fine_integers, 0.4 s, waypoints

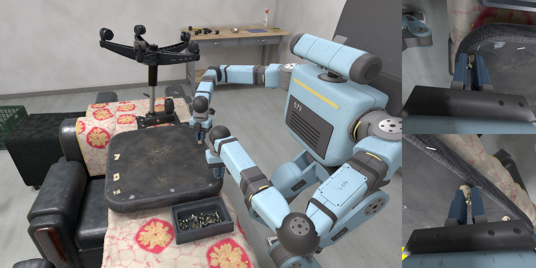R 522 -209 99, 0 0 -100, -81 58 0, 12. L 512 49 94, 0 0 -100, 100 -6 0, 12. Camera 748 767 753, -19 -82 -54, -97 23 0
52216,-20912,9929,14346,-27921,-27,1159,51170,4889,9408,-22838,-21517,37,1177

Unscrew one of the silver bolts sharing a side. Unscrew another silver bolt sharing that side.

52215,-20915,9929,7026,-30607,-39,2160,51168,4888,9408,-27438,-15234,20,2677
